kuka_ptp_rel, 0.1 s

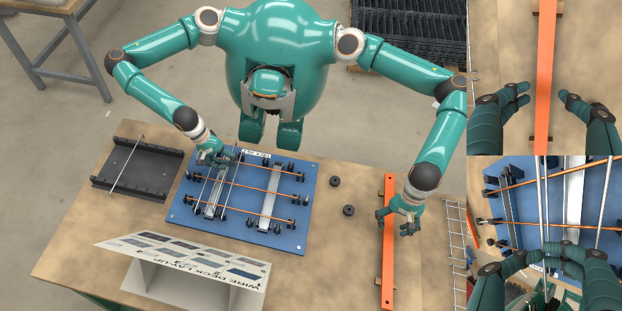R joints 83 64 -74 115 -81 54 -26, 416 -70 93, 1 50 -87, 0 -87 -50, 0, tips 0 -9 129, 12 7 131, -12 7 130. L joints 55 85 -50 91 -93 74 -70, 486 465 58, 16 0 -99, 0 -100 0, 44, tips 0 31 145, 12 -30 147, -12 -30 147. Torso joints 476. Base. Camera 1001 147 1045, -54 -18 -82, -26 96 -4

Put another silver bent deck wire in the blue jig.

R: PTP_REL {A1 1.14, A2 -3.53, A3 -0.38, A4 -1.11, A5 -1.77, A6 0.12, A7 3.14}
L: GRIP(43.7)
